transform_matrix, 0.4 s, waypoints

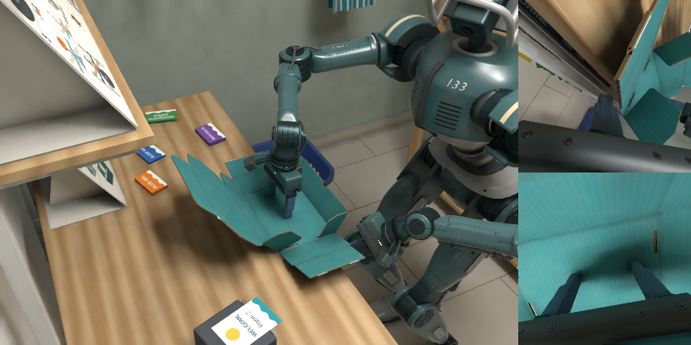R 526 -37 876, 9 0 -100, 2 -100 0, 79. L 448 161 856, 52 -52 -68, 26 -66 71, 0. Base. Camera 996 892 1840, -31 -70 -64, -91 42 -2
right matrix: 0.996 0.019 0.090 0.526 0.019 -1.000 0.003 -0.037 0.090 -0.001 -0.996 0.876; gripper: 0.079
left matrix: 0.812 0.265 0.521 0.448 0.548 -0.656 -0.520 0.161 0.204 0.707 -0.677 0.856; gripper: 0.000
base: 0.000 0.000 0.000

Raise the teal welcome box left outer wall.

right matrix: 0.996 0.026 0.082 0.524 0.026 -1.000 -0.004 -0.038 0.082 0.006 -0.997 0.866
left matrix: 0.831 0.268 0.488 0.453 0.544 -0.577 -0.609 0.131 0.119 0.772 -0.625 0.906; gripper: 0.001
